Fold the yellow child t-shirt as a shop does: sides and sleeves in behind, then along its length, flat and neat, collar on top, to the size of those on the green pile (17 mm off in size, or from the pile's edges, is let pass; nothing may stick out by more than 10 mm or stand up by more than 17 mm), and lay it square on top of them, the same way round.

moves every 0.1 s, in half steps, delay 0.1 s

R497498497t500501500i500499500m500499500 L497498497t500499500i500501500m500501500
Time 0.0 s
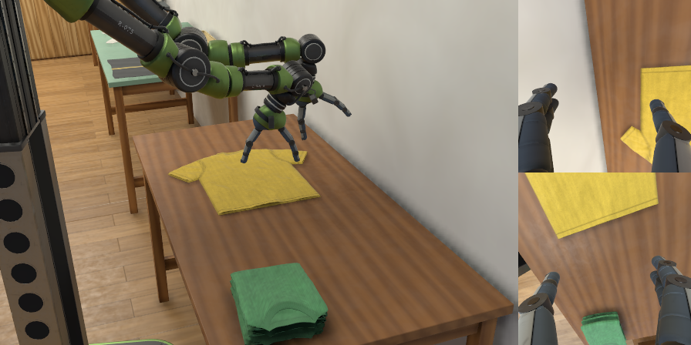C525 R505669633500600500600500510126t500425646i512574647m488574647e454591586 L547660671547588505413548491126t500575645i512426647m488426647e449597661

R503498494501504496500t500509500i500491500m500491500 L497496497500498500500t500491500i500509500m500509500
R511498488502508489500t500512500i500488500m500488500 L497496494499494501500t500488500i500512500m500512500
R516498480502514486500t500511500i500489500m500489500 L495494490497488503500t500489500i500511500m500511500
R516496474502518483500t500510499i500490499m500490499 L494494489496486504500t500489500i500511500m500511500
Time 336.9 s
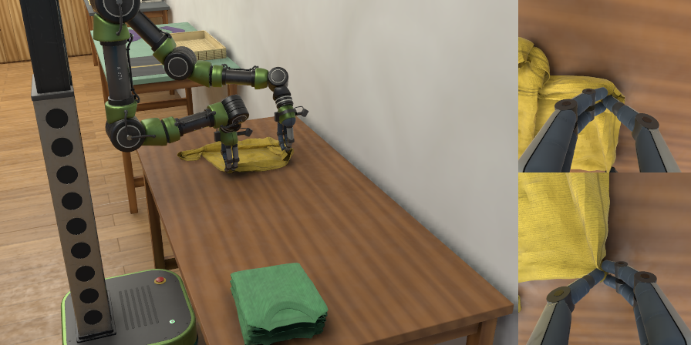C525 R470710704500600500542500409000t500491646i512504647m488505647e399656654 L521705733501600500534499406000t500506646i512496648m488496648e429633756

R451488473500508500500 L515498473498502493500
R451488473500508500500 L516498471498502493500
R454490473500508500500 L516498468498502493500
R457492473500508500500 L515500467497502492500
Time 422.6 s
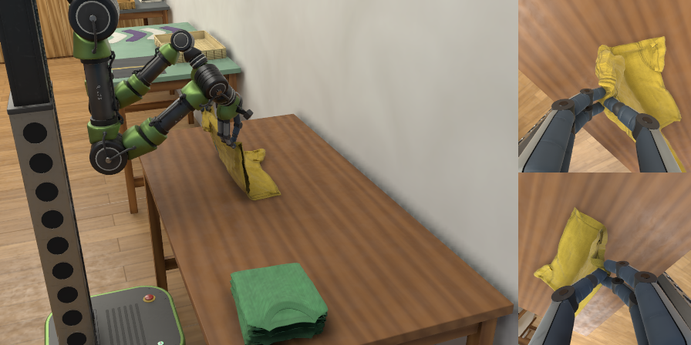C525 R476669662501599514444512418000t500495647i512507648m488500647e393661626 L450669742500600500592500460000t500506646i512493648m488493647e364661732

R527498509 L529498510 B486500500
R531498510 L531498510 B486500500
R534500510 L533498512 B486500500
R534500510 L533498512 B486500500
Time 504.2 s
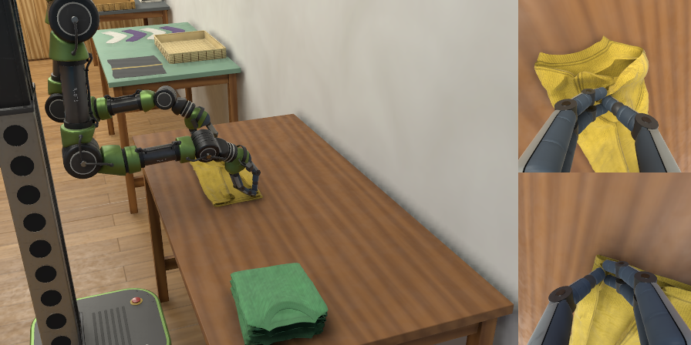C525 R490712666537592512428536440000t500493646i512506647m488505647e376660620 L452705736533594511594469486000t500505646i512495648m488499646e331659726

L477518489
R496500499 L480516489500496497500
R496500499500500497500 L481514491500496497500
L487510493500498497500
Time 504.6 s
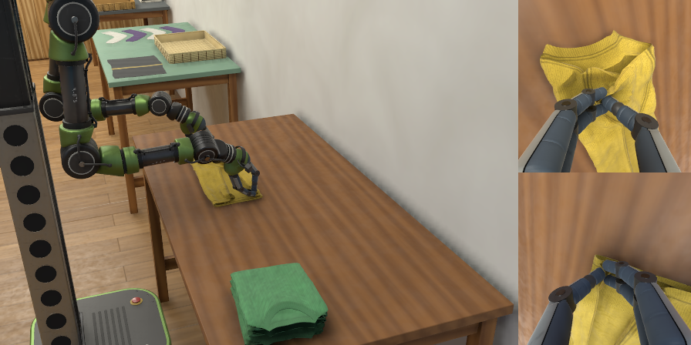C525 R490712666538592513429538441000t500493646i512506647m488505647e375660619 L448708734535593511593466488000t500505646i512495648m488499646e326657727

hold
hold
hold
hold
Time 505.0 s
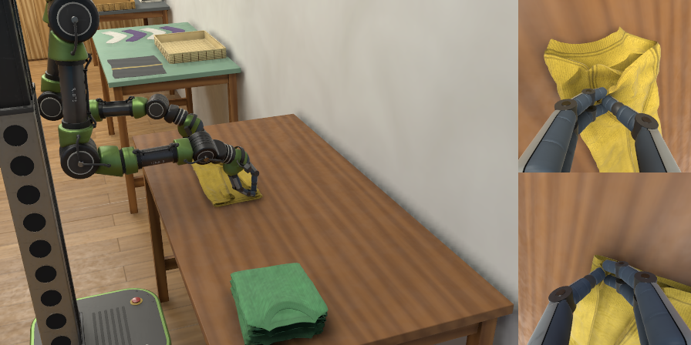C525 R490712666539591513429538441000t500493646i512506647m488505647e375660619 L447709734536593511593465489000t500505646i512495648m488499646e325657727

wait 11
L497498497
L494500495
R497500497501500499500 L490500490501502501500
R494500497 L487502488501504501500
L485502486503506500500
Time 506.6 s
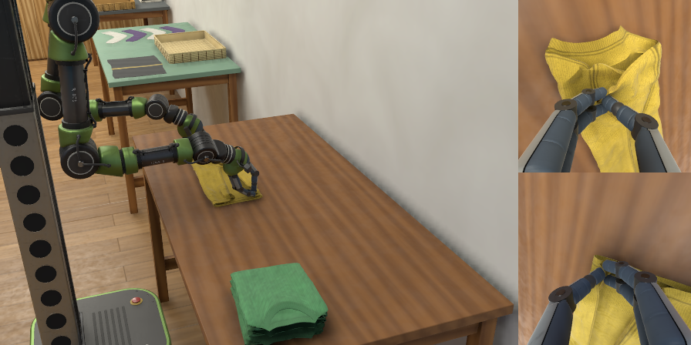C525 R490712665539591513429539441000t500493646i512506647m488505647e375660619 L446709733536593512593466489000t500505646i512495648m488499646e324657727

R493500496500500497500 L485502486503506500500
R494500497501500496500 L487504488503506500500
R494500497 L488504489
R494500497 L488504489501504501500
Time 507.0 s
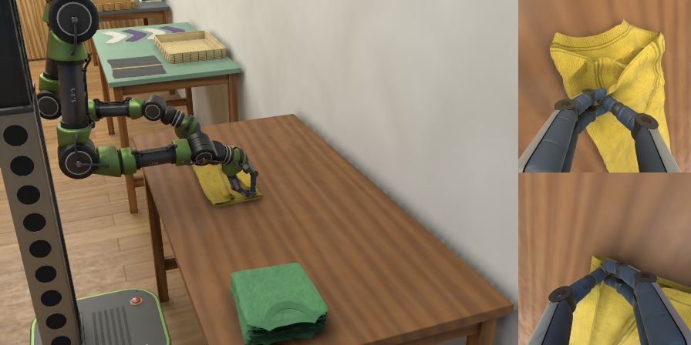C525 R489713665540591513430540441000t500493646i512506647m488505647e373660619 L444710731536593512593466485000t500505646i512495648m488499646e322656728

L491504489500504500500
hold
L496500496500502500500
hold
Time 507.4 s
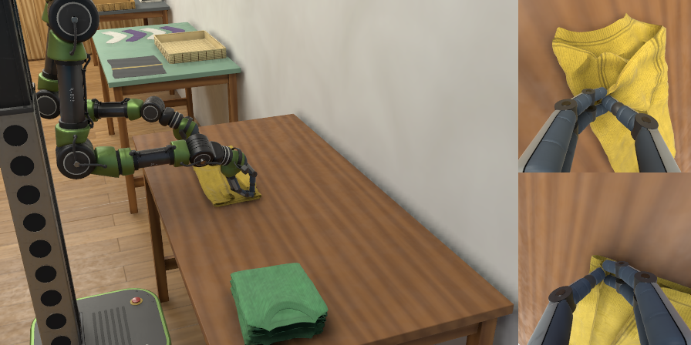C525 R488713665541590514430541441000t500493646i512506647m488505647e372660618 L443711729536593511593466483000t500505646i512495648m488499646e321656728

hold
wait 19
R496498499500502497500t500516491i500486493m500488494 Lt500486493i500515493m500508496
R493496499t500507495i500495496m500497497 L497498500t500496496i500505496m500499499
R490496496t500492499i500509499m500510499 L494498500501500499500t500511499i500491498m500486501
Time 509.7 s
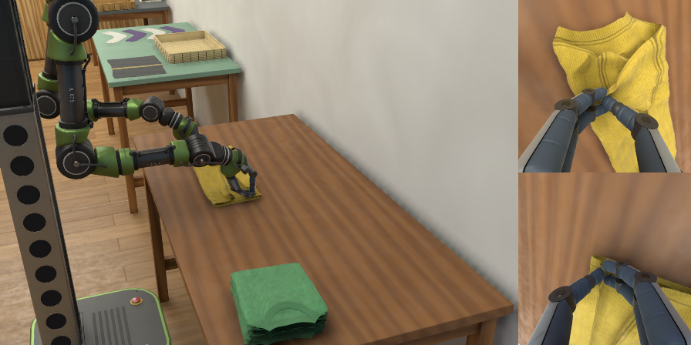C525 R488713665541590514430541441000t500493646i512506647m488505647e372660618 L443711729535593511593467483000t500505646i512495648m488499646e321656728

R490496496500500500500t500484500i500517499m500517500 L493498499t500519500i500484499m500481501
R489496495t500482501i500518500m500518501 L490496499t500520501i500481499m500480501
R487494496t500487501i500513501m500512501 L490494499t500513501i500486500
R487494496t500495500i500505500 L490494502t500505500i500494500
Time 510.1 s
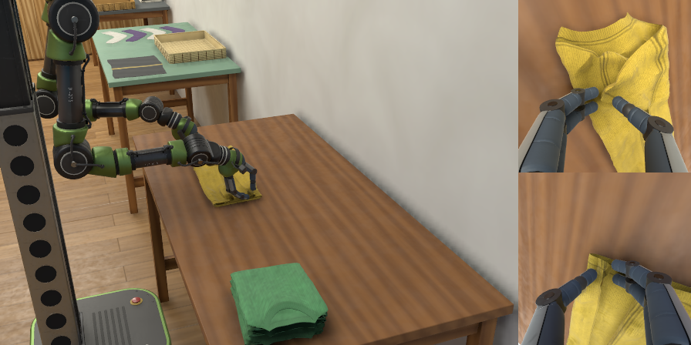C525 R487712664542590513430541442025t500478645i512521646m488520647e371659618 L442710729536593512592466483024t500522645i512480647m488481647e320656728

R487492496i500501500m500501500 L492494500
R487492496 L492492500
R487490496 L492490500
R489488498499496501500 L494488500500502503500
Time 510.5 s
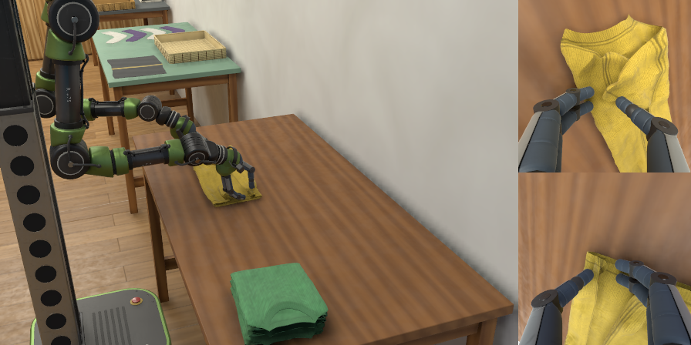C525 R485711664542590513430541442031t500476645i512523646m488523647e368659617 L441709729536593512592466483031t500525645i512477647m488477647e318655728

R491486497496494502500 L494486500502506504500
R494486497494490503500 L497486500502508504500
R496486499492488503500 L497486500503510506500
R496484499493486504500 L497484500503512506500
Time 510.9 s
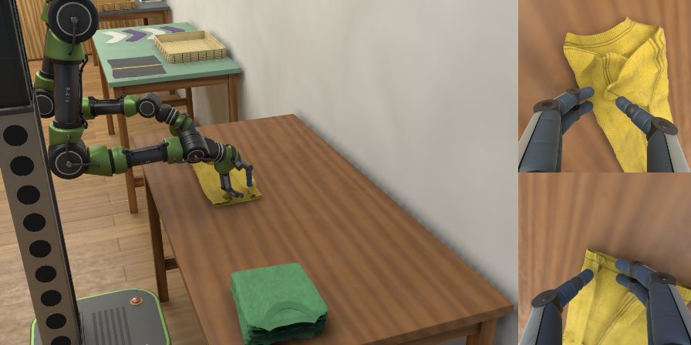C525 R484709663540591513432539438031t500476645i512523646m488523647e368659617 L440707729535593511593468480031t500525645i512477647m488477647e318655728

R496482499490484505500 L497482500502514507500
R496480499492482506500 L499482501503514508500
R496480502489480506500 L501480501503516508500
R497478503489478506500 L503478503503518508500
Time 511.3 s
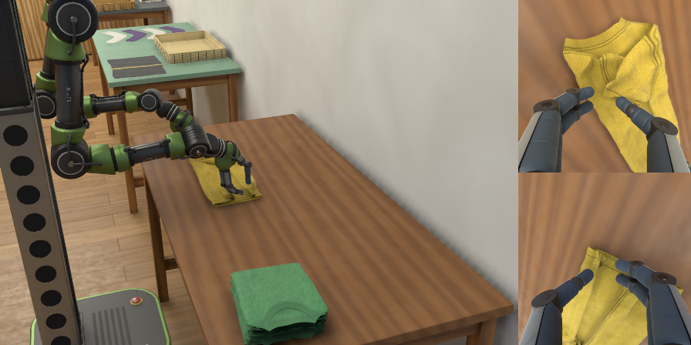C525 R483706663536593512438533429031t500476645i512523646m488523647e370659618 L440704730531595510592473471031t500525645i512477647m488477647e320656727

R499478504487476507500 L506478505505522510500
R499478507489474509500 L509476508505524510500
R500476508489472509500 L514476511505526513500
R502476513486468509500 L520476514505528513500
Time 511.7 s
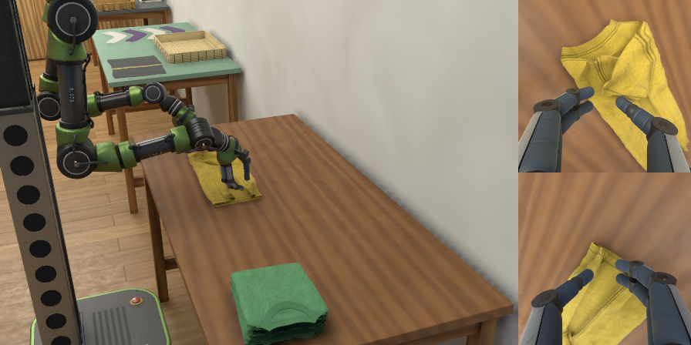C525 R483703664531595510447526419031t500476645i512523646m488523647e374660620 L441701731527596509589479459031t500525645i512477647m488477647e325657725

R505478515486466509500 L525478518503532514500
R508478518485462510500 L529480519503534514500
R508480521486462512500 L532480522503536514500
R511480524488460513500 L536482523503536514500
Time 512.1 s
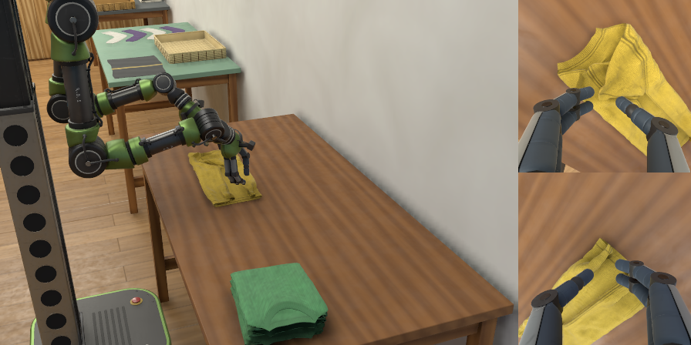C525 R484700666525597508461517409031t500476645i512523646m488523647e380660621 L445698733521597507582486445031t500525645i512477647m488477647e333659725

R512482525489460512500 L539484523503536514500
R512486525489460512500 L542486523502536516500
R512488525490462510500 L540490521500536514500
R513492524490462510500 L540492521500536514500
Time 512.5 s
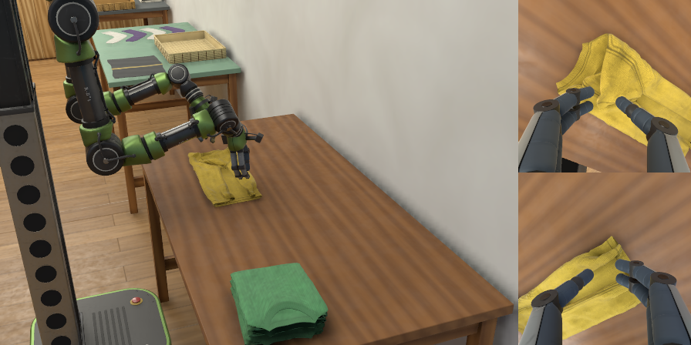C525 R486697671516599505484508402031t500476645i512523646m488523647e393660625 L452696737514599504569494427031t500525645i512477647m488477647e351661728

R513494524492464512500 L540496521500534511500
R513496524492466512500 L540498519500532511500
R512498522493468510500 L537500516499530510500
R513500521496470510500 L536502514499528510500
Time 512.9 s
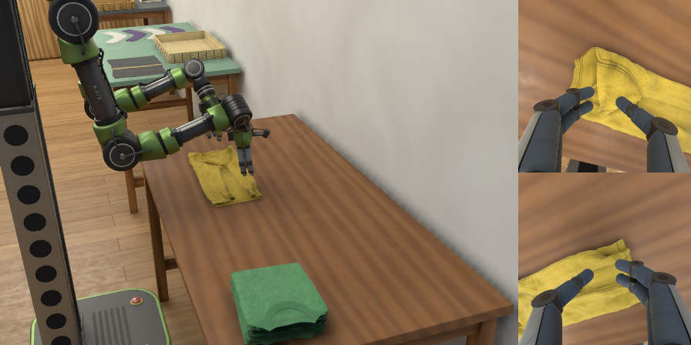C525 R488697674510599503501503400031t500476645i512523646m488523647e401659628 L458696740508600503556498417031t500525645i512477647m488477647e361660730

R510502518496472510500 L534502513499526510500
R510502515496474510500 L532502513499524507500
R510502515496476507500 L530502512499522507500
R509502514497478506500 L526502511497520506500
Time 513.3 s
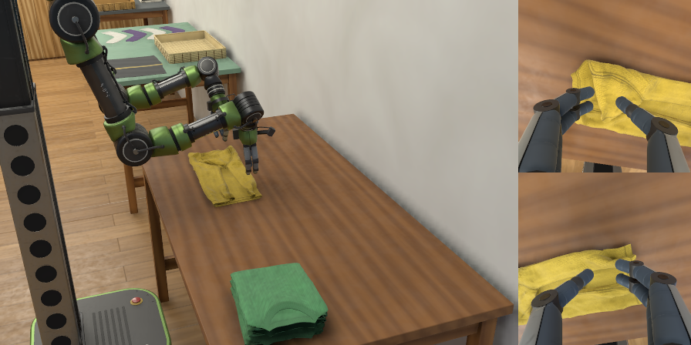C525 R490697678503600502519501402031t500476645i512523646m488523647e411656632 L464696743503600501542500409031t500525645i512477647m488477647e374657735

R507500513497482506500 L522502509497516506500
R503500508499486504500 L513500507499510504500
L506500503
hold
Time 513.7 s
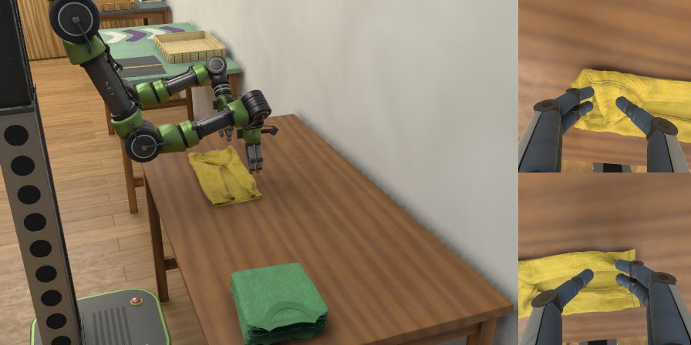C525 R491698679501600501527501404031t500476645i512523646m488523647e415655633 L467697744500600500535500406031t500525645i512477647m488477647e379655736

hold
R499498499
hold
hold
R493506519499500501500 L501506501500502500500
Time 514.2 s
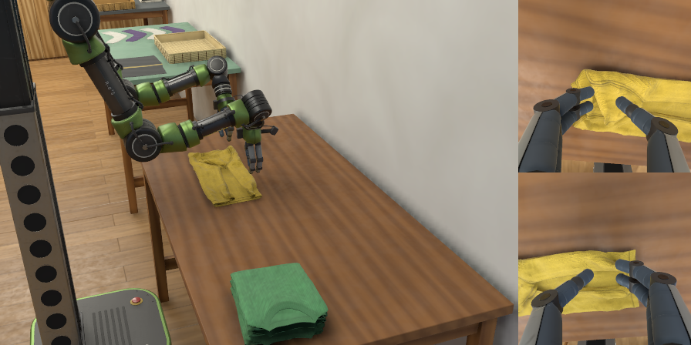C525 R491698679500600501528501404031t500476645i512523646m488523647e415655633 L467697744500600500535500406031t500525645i512477647m488477647e379655736

R488512539 L504514504500504500500
R483518559499498501500 L504522507
R481522570 L507528510501504499500
R478528576500496500500 L507532510501504499500
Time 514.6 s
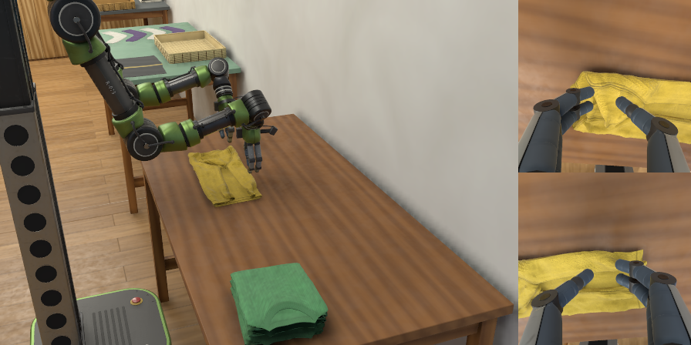C525 R490700686499600500528500404031t500476645i512523646m488523647e415654636 L468699745500600500533500406031t500525645i512477647m488477647e380655737

R477530577 L509536508501504499500
R479534569501496499500 L506538508500504500500
R482536557 L503538506
R487538540 L502538504
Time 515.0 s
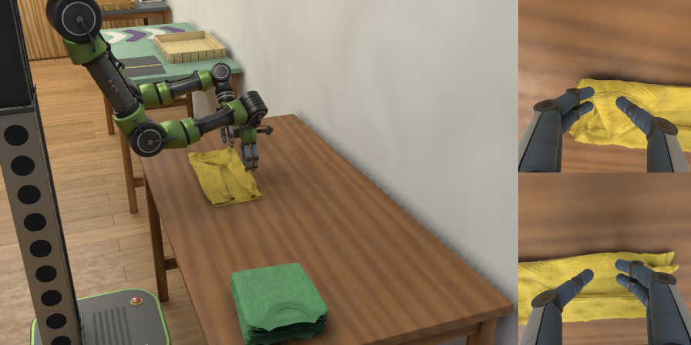C525 R487704696499600500530500404031t500476645i512523646m488523647e416654639 L469704746500600500531500405031t500525645i512477647m488477647e381655737

R489536526500498500500 L499536501
R495534511 L497534500
R496532502 L496530499
R498528496 L494526497
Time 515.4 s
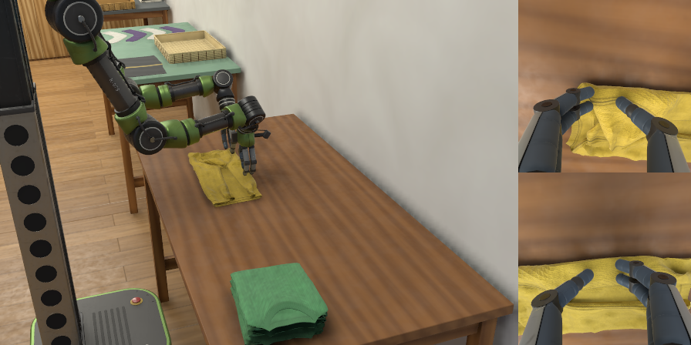C525 R485711702499600500531500405031t500476645i512523646m488523647e416653641 L470711747500600500531500405031t500525645i512477647m488477647e382654738

R498522493 L494522497
R498514493
R498504496 L496504499
R497488497 L497488500
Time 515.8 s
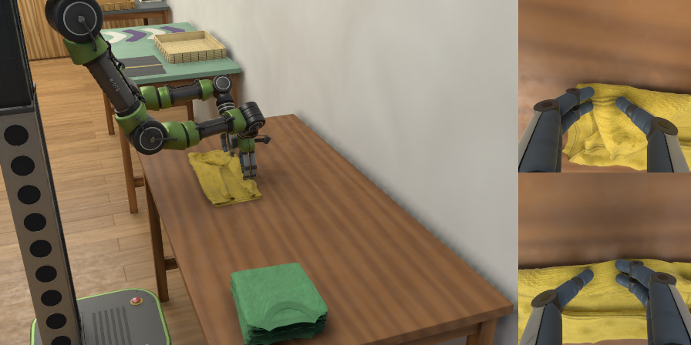C525 R485715701499600500531500405030t500475645i512523646m488522647e416653641 L469714747500600500531500405030t500524645i512477647m488477647e381655737

R498474496t500501500 L499474499
R501460487m500501500 L502460489t500500501
R506454473 L508456474
R514460444 L517462447
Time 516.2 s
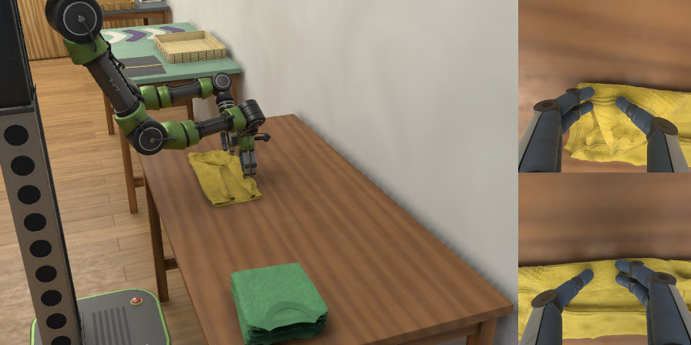C525 R485712701500600500531500405030t500476645i512523646m488523647e416653641 L469712747500600500531500405031t500525645i512477647m488477647e381655737

R521474416 L524474421
R528490394 L532490401t500500499
R531506389 L535504396
R526524409 L529522414
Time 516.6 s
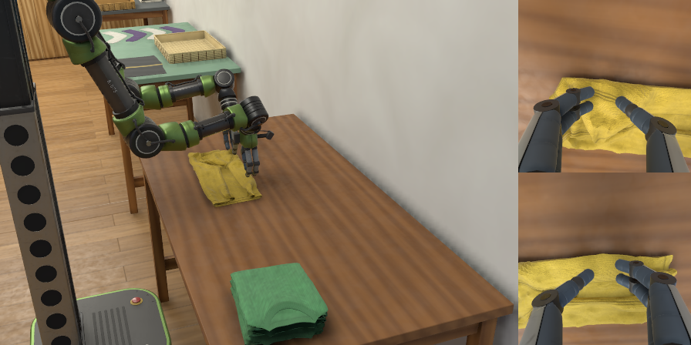C525 R488707690500600500531500405030t500476645i512523646m488523647e415654637 L473707736500600500531500405030t500524646i512477647m488477647e383654735

R517540439 L518536443
R506544467 L506542470
R501538487 L501538487
R498524496 L498526496
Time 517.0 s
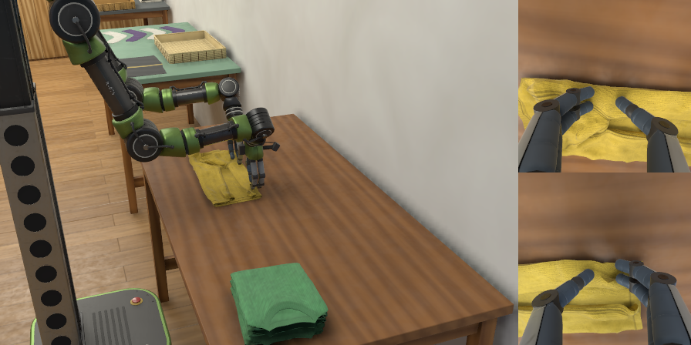C525 R492712678499600500531500405030t500476645i512523646m488523647e416655633 L477712725500600500531501405030t500524645i512477647m488477647e385653732

hold
hold
Rt500499500
hold
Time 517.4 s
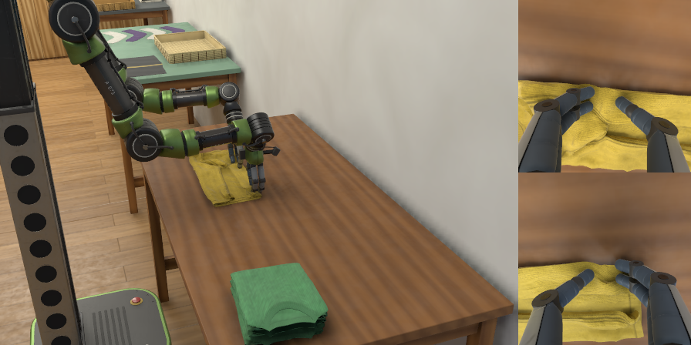C525 R492715677500600500531500405030t500476645i512523646m488523646e416655633 L477715724500600500531500405030t500524645i512477647m488477646e386653731

Lt500500501m500501501
Rt500499501 Li500499500
Rm500500501
R499492501 L497492500
R499474501i500500501 L497474500m500501500
R493456499 L493456499
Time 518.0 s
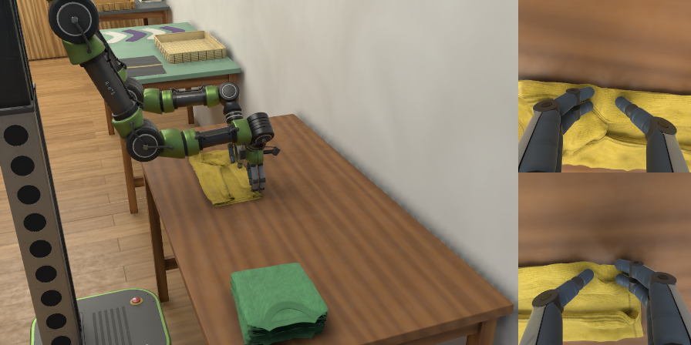C525 R492714677500600500531500405030t500476646i512523646m488523647e416655633 L477714724500600500531500405030t500524646i512477646m488477647e386653731

R483440495 L484442496
R461442488t500501500 L463444490
R434456479i500500499 L436456481
R409472472 L410474473
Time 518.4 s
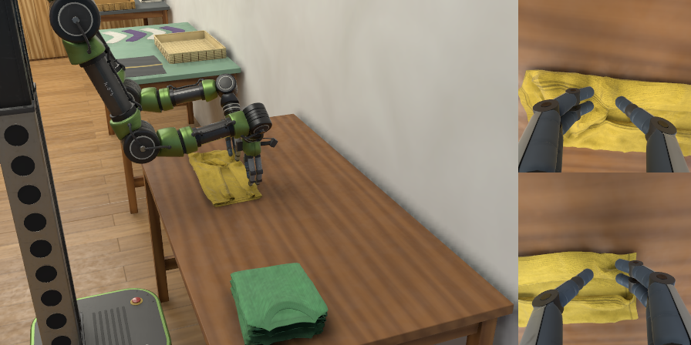C525 R489706676500600500531500405031t500475646i512523647m488523647e414655632 L474706723500600500531500405030t500524646i512477646m488477647e383654731

R386488464 L389488467
R377498461 L380498464
R380506461 L384506465
R401520468 L403520472
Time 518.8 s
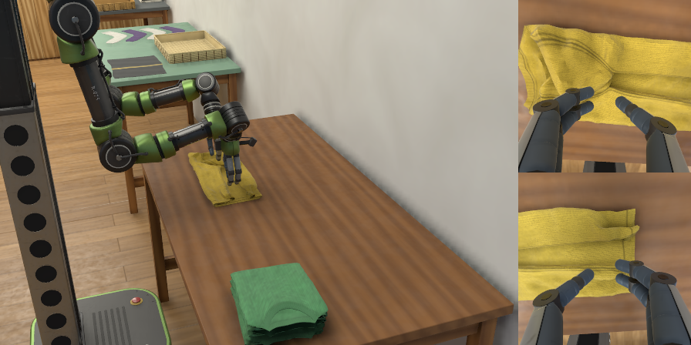C525 R469704670500600500531500405030t500476646i512523646m488523647e393660626 L455704717501600500531500405030t500524646i512477647m488477647e363660728

R430538478 L431538479
R457546487 L457546487
R476544494 L476544491
R486538495 L483536495
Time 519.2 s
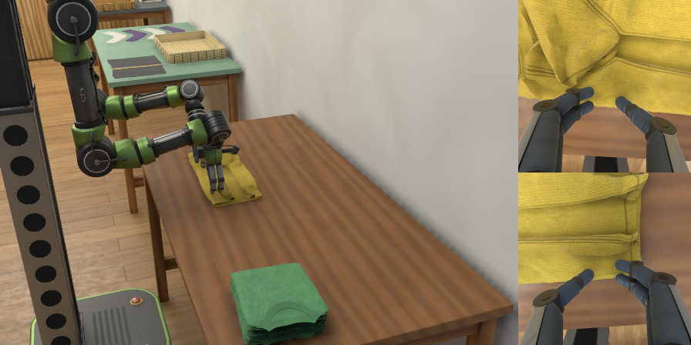C525 R460709667500600500531500405030t500476646i512523646m488523647e385661623 L446709715500600500531500405030t500524646i512477647m488477647e355660728

R489532495 L486532495
R490524496 L487524496
R491514497 L491516497
R496498499 L494498500m500499500
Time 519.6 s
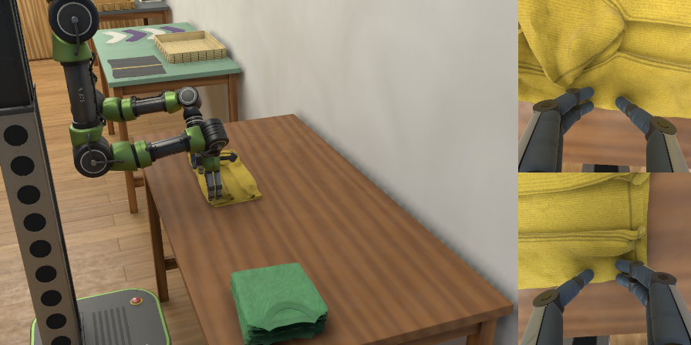C525 R459714666500600500531500405030t500476646i512523646m488523647e383661622 L444714714500600500531500405030t500524646i512477646m488478647e352661728

R496482499m500500499 L497480500t500500499
R497466503t500499499 L496464504
R495452511 L496452510
R491452527 L492454529
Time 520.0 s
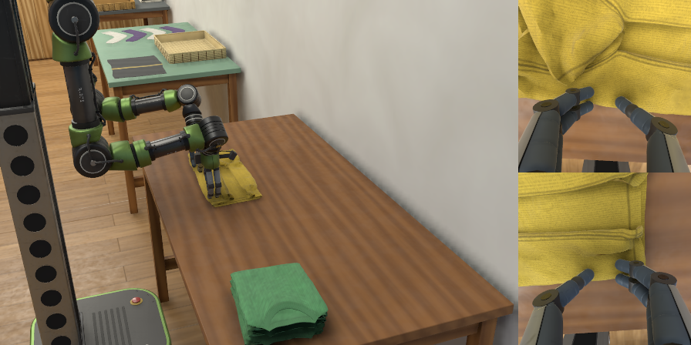C525 R458711667500600500531500405030t500476645i512523646m488523646e382661622 L443710714500600500531500405030t500524645i512477647m488477647e352661728

R486462547 L487464548
R481476567 L482478571
R477488583 L479488590
R476498590 L477498597
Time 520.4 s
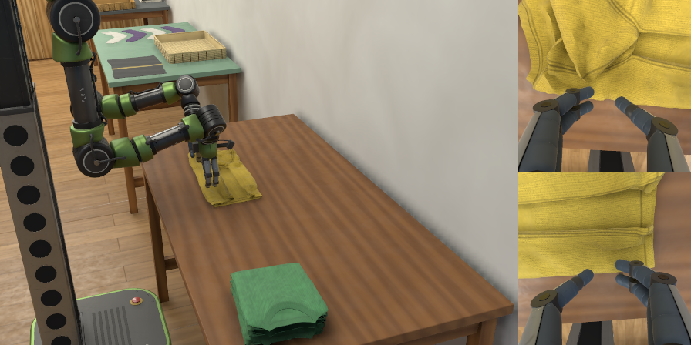C525 R456706676500600499531500405030t500475645i512523646m488523646e384661622 L441706724500600500531500405030t500524645i512477647m488477647e351661728

R477506588 L477506594
R478516573 L481516576
R485526551 L485526554
R488532530 L490530531
